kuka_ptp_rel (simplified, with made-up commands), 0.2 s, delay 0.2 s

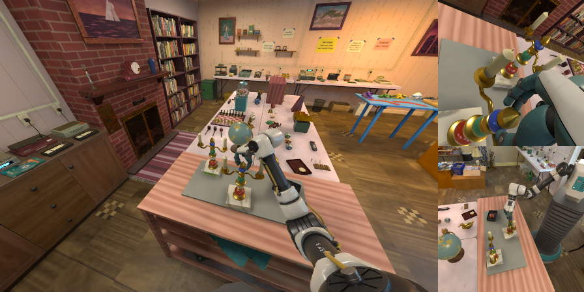R joints 27 32 106 42 -93 -7, 518 -346 1063, -1 -1 -100, 94 33 -1, 35, tips 15 22 124, 23 71 125, 6 72 125, -10 40 66, -21 39 59. Torso joints 436. Base. Camera 73 -39 1556, 75 -31 -58, -38 -93 0

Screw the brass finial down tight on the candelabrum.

PTP_REL {A1 8.29, A2 -3.10, A3 -11.92, A4 4.68, A5 -11.62, A6 -22.74}
GRIP(25.1)
SET_thumb({thumb_x 0.0, thumb_y 3.0, thumb_z 0.0})
SET_index({index_x 0.0, index_y -2.0, index_z 0.0})
SET_middle({middle_x 0.0, middle_y -3.0, middle_z 0.0})
